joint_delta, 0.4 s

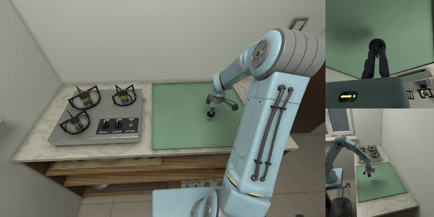R joints 22 31 12 111 -22 45 -81, 517 -105 971, -1 0 -100, -91 41 1, 10. Torso joints 553. Base. Camera 20 180 1541, 68 -4 -73, -5 -100 0

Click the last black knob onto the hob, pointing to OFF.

R354464464532532499748490 B500500500
